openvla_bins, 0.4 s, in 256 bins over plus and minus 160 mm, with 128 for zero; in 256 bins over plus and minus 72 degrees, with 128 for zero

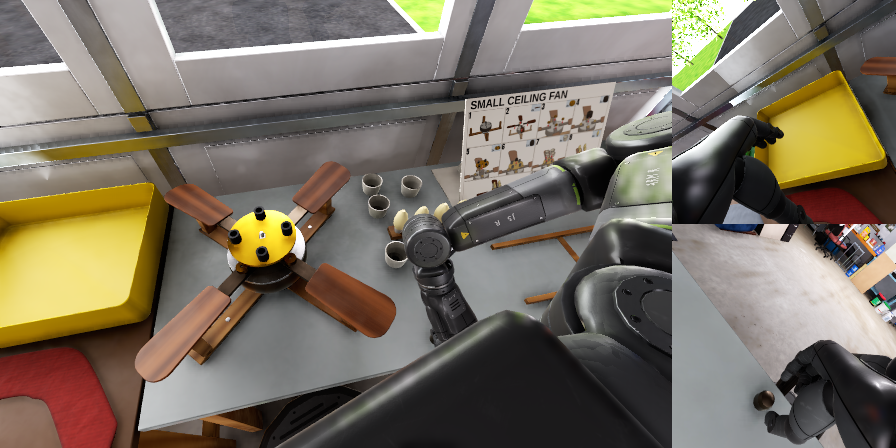R 212 207 579, 0 61 79, 54 67 -51, 27, tips 15 18 124, 15 75 125, 6 43 74, -10 40 66, -21 39 60. L -523 67 349, 0 61 79, 47 70 -54, 96, tips 15 12 123, 21 -106 124, 4 -106 125, -13 -107 122, -28 -104 102. Base. Head -28 52. Camera 644, 0 -61 -79

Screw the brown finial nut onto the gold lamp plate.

128 143 147 128 127 127 72 128 128 128 128 128 128 128 128 128 128 128 128 128 128 128 128 128 128 128 128 128 255 128 128 128 128 128 128 128 128 128 128 128 128 128 128 128 128 128 128 128 128
